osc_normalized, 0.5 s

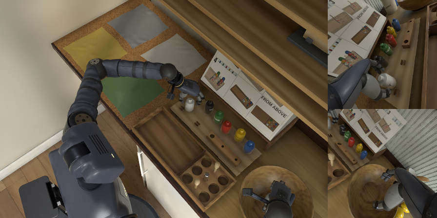R 574 -275 203, 0 0 -100, 87 50 0, 69, tips 15 5 124, 24 89 125, 6 89 126, -10 40 66, -21 39 59. L 561 265 71, 0 0 -100, -86 51 0, 54, tips 15 -13 124, 24 -81 126, 6 -82 125, -10 -40 66, -21 -39 60. Base. Camera 113 -374 1332, 22 45 -87, 90 -44 0

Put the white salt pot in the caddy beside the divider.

[0.000, 0.000, 0.000, 0.000, 0.000, 0.000, -0.45, 0.000, 0.000, 0.000, 0.000, 0.000, 0.000, 0.000, 0.000, 0.000, 0.000, 0.000, 0.000, 0.000, 0.000, 0.000, 0.000, 0.000, -0.003, 0.000, 0.000, 0.000, 0.13, 0.000, -0.039, 0.000, 0.000, 0.043, 0.000, -0.001, 0.041, 0.001, 0.000, 0.000, 0.008, 0.000, 0.000, 0.000, 0.000, 0.000, 0.000]
